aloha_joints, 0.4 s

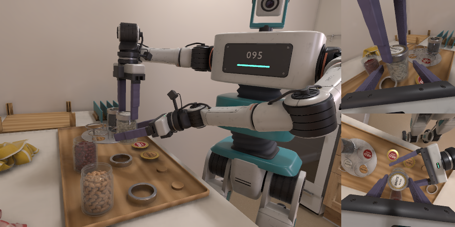R joints 90 73 -78 121 -84 100 60, 370 -325 163, 0 1 -100, 20 98 1, 71. L joints 71 -6 -107 93 -3 -35 84, 374 -325 97, 35 -87 -34, -93 -37 0, 104. Torso joints 388. Base. Camera 854 227 348, -77 -59 -24, -62 79 6
[1.247, -0.113, -1.864, 1.622, -0.054, -0.616, 1.469, 0.81, 1.566, 1.280, -1.357, 2.111, -1.461, 1.745, 1.041, 0.56, 0.388, 0.000, 0.000, 0.000]

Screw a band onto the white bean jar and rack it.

[1.251, 0.102, -1.884, 1.903, -0.121, -0.699, 1.476, 0.81, 1.553, 1.466, -1.343, 2.066, -1.475, 1.755, 0.831, 0.48, 0.388, 0.000, 0.000, 0.000]
